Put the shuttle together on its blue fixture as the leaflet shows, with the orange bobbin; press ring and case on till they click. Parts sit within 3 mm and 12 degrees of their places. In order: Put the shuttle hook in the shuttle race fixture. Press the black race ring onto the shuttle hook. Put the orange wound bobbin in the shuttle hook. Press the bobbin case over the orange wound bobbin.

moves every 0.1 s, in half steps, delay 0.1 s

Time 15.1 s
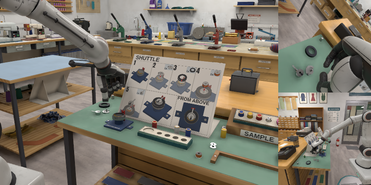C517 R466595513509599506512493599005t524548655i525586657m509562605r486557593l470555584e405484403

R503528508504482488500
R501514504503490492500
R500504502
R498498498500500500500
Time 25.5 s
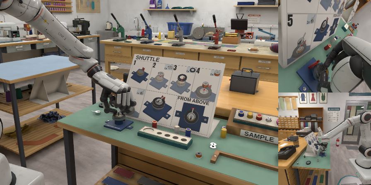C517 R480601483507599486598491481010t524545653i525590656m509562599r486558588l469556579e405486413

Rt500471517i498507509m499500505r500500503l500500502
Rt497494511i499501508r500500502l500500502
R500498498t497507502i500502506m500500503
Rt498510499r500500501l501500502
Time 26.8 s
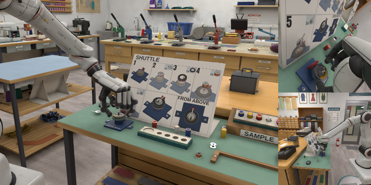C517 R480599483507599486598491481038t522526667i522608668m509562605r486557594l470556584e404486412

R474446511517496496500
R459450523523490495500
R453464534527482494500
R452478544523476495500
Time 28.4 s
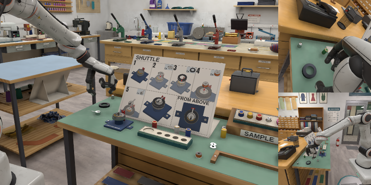C517 R455594532500600500591500542038t522526667i522608668m509562605r486557594l470556584e402488421

R502510500
R502500498
hold
hold
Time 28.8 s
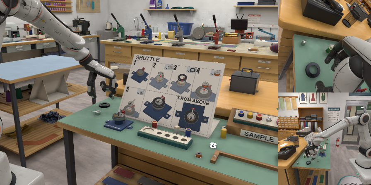C517 R455597533497600499590503543038t522526667i522608668m509562605r486557594l470556584e404489423

hold
hold
hold
R501498496
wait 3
R504514515
R506530529
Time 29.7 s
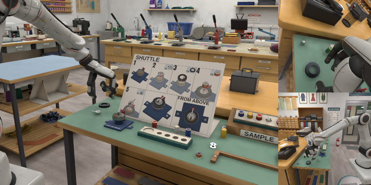C517 R455598533498600499591503542038t522526667i522608668m509562605r486557594l470556584e404489423

R505536525
R502532512
R502526502
R500522498
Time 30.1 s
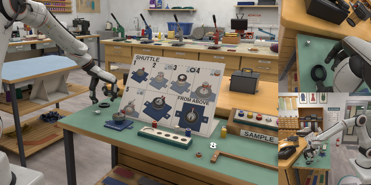C517 R456605538497600499591503542038t522526667i522608668m509562605r486557594l470556584e405493430

R500518498
R500516498
R500508498
hold
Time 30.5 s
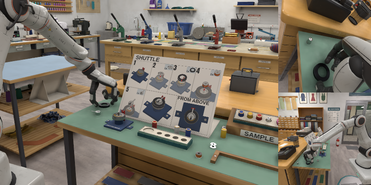C517 R456609538498600499591502542038t522526667i522607668m509562605r486557594l470556584e406494432

hold
R500508498t501505491i501495491
R500514500
R502514500t501504491i501496491
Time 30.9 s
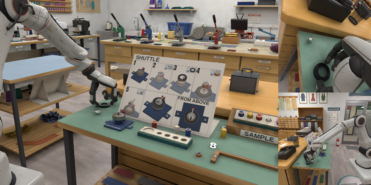C517 R456611538498600499591502542033t522529662i522604662m509562605r486557594l470556584e406494432

R502508498t500504499i500497500
R501504496t500512501i501488500m500500496r499501497l500500498
R499504496t501522498i503479496r500500496l501500496
Rt502525495i504476493m500500495r500500496
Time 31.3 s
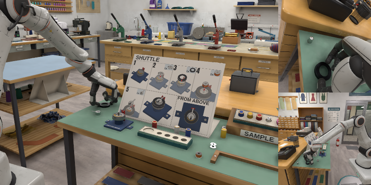C517 R457611538498600500590502543029t522531660i523601660m509562603r486557592l470556583e406494433

Rt503525492i504477490m500500495r500500496l501501496
Rt503524491r500500496l501501496
R499512496t503521492i503481492m500500496r500501496
R499506496t503517494i503484493m500500496r500501496l500501497
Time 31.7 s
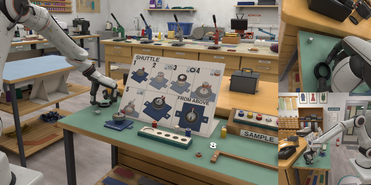C517 R457611538498600500590502543027t521533659i523600659m509562597r486557587l470557578e406494433

R499496496t502514495i502487495m500500496r499501497l500501497
R499478496t502510497i502490497m500501497r499502498
R498462498t501509497i501491497m500501500l500501500
R500468498
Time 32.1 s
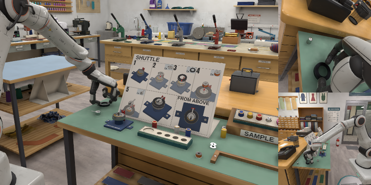C517 R457608538498600499590503542027t522533659i523599658m509563593r486559583l470558575e406494432

R500488498t502511495i502490495r500500501l500500502
Rt502512495i502489495
Rt502513495l501499501
R500494498t501514495i502488495
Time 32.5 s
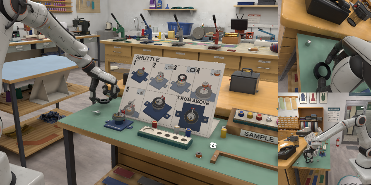C517 R457606538498600499591503542028t522533658i523599658m509563594r486559584l469558576e406493431

R501480496502500498500
R499462490506500497500
R499446476515500492500t502516495i502486495r500501499l500500499
R503438462522500487500
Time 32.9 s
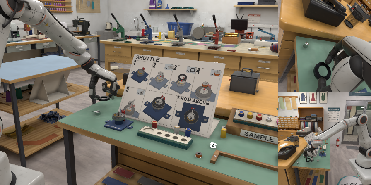C517 R457600537500600503591499543028t522533658i524599658m509563594r486559584l470558576e405491428

R506440440526502485500t502517494i503485494m500500499r500501498l500501499
R510452425524504485500
R516468413515510492500t502518493i503484493m500500498l501501499
R523480408506518499500
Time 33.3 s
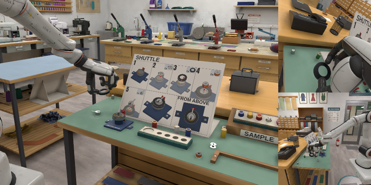C517 R459588524511597521590482539028t522533658i524599658m509563593r486560583l469558575e399484408

R531488407500524502500t502519493i502483492r499500499
R535494408497528504500
R538500410495530505500t502521493i503481492m500500499r500501498l500500499
R544504413493528507500
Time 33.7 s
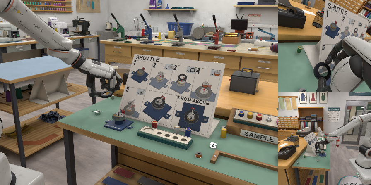C517 R465586504513597521596483522028t522533658i523599657m509563592r485560582l469559574e396482394

R551508422486522512500t503522492
R554514431481514518500t503523491i503480491m500501499l500500499
R549520448481508520500
R542526461484502516500
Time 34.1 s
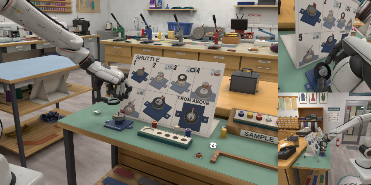C517 R475589488505599511599494509028t521533658i523599657m509564591r486561581l469559573e394482390

R525530479491500509500
R511528491t503524491i504479491m500500499r499501499l501501499
R503518496
hold
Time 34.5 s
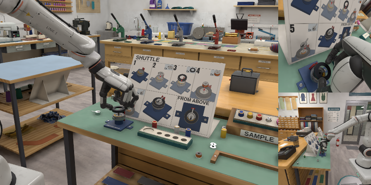C517 R480595484498600505600501509028t521533658i523599657m509564590r486561580l469559572e398482395

hold
hold
R506510499498500514500
R510520499496500528500
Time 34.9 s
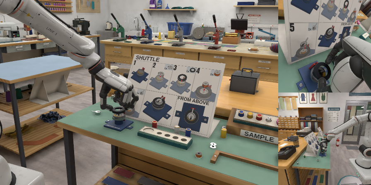C517 R479595483498600505600502509028t521533658i524599657m509564589r485561580l469560572e398482395

R510520501497500522500
R502508500
R494502497
R492500497
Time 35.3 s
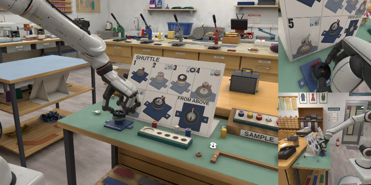C517 R480599484485599503599514509028t521533658i524599657m509564589r485561580l469560572e402483400

R494502497501500494500
R494502497502500488500
R494504497502500482500
R496506499503500480500
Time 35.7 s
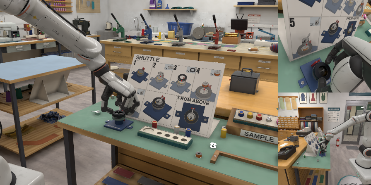C517 R480599483492600504599508509028t521533658i524599657m509564589r485561580l469560572e401483398

hold
R498500500501500496500
hold
hold
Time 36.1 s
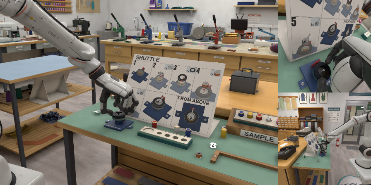C517 R480600484499600505600501509028t521533658i524599657m509564589r485561580l469560572e399482397

R500500498
hold
R500504498
R500512498
R500520498
R498528498
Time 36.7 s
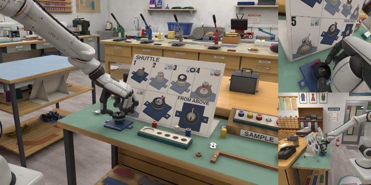C517 R480601484499600505600501509028t521533657i524599657m509564589r485561580l469560572e399482398

R498532498
hold
R498522498
R498508498
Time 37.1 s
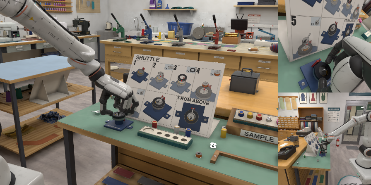C517 R480601484499600506600500509029t521532656i524600656m509564589r485561580l469560572e400482398

R498496498
R500490498
R500490498
R500490498
